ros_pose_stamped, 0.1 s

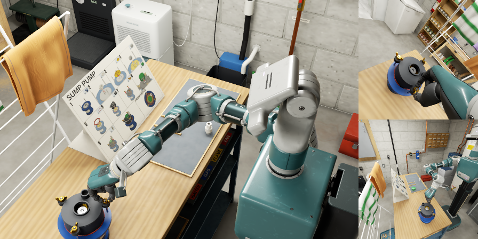R 515 76 165, 0 -1 -100, 94 33 -1, 3, tips 11 34 124, 16 61 124, 6 45 65, -10 42 58, -22 41 52. Base. Camera -15 620 1194, 33 -64 -70, -89 -45 -1
pose: {position: {x: 0.5151, y: 0.0758, z: 0.1649}, orientation: {x: 0.580, y: 0.815, z: -0.005, w: 0.001}}
gripper: {position: 0.0033}
thumb: {thumb_x: 0.0110, thumb_y: 0.0343, thumb_z: 0.1237}
index: {index_x: 0.0161, index_y: 0.0606, index_z: 0.1244}
middle: {middle_x: 0.0064, middle_y: 0.0447, middle_z: 0.0646}
ring: {ring_x: -0.0096, ring_y: 0.0416, ring_z: 0.0579}
little: {little_x: -0.0216, little_y: 0.0415, little_z: 0.0522}
base: {forward: 0.0000, left: 0.0000, turn_left: 0.000}

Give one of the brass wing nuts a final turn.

pose: {position: {x: 0.5149, y: 0.0750, z: 0.1645}, orientation: {x: 0.608, y: 0.794, z: -0.007, w: 0.004}}
gripper: {position: 0.0002}
thumb: {thumb_x: 0.0163, thumb_y: 0.0396, thumb_z: 0.1225}
index: {index_x: 0.0166, index_y: 0.0558, index_z: 0.1236}
middle: {middle_x: 0.0064, middle_y: 0.0447, middle_z: 0.0645}
ring: {ring_x: -0.0098, ring_y: 0.0411, ring_z: 0.0587}
little: {little_x: -0.0208, little_y: 0.0407, little_z: 0.0527}
base: {forward: 0.0001, left: 0.0001, turn_left: 0.000}
